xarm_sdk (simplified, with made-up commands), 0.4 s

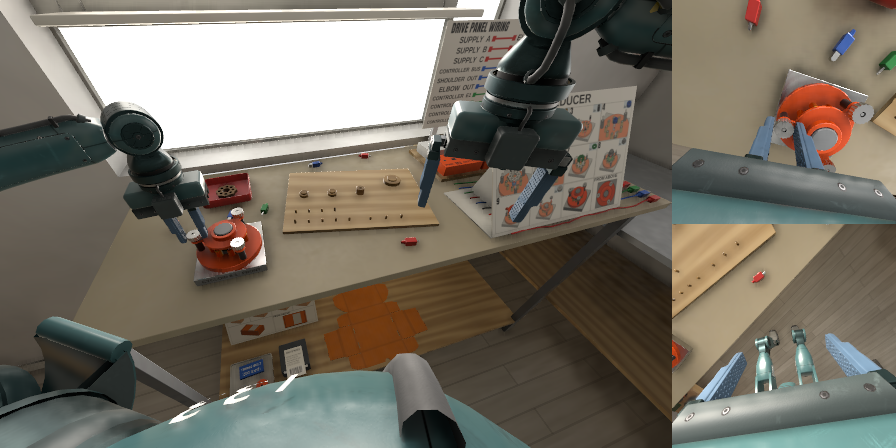R 408 -86 219, 0 0 -100, 0 -100 0, 110. L 365 386 80, 0 0 -100, 59 -81 0, 28. Base. Camera 110 22 425, 71 19 -68, 26 -97 0
right.set_servo_cartesian([407.8, -85.7, 219.1, -180.0, 0.0, 0.0])
right.set_gripper_position(850)
left.set_servo_cartesian([364.8, 385.5, 80.0, 179.9, 0.1, 36.0])
left.set_gripper_position(215)
base.move(0.0, 0.0, 0.0)

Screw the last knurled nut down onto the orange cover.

right.set_servo_cartesian([407.6, -85.8, 219.2, -180.0, 0.0, 0.0])
left.set_servo_cartesian([364.0, 385.4, 87.9, 179.8, 0.2, 36.1])
left.set_gripper_position(304)
base.move(0.0, -0.1, 0.0)
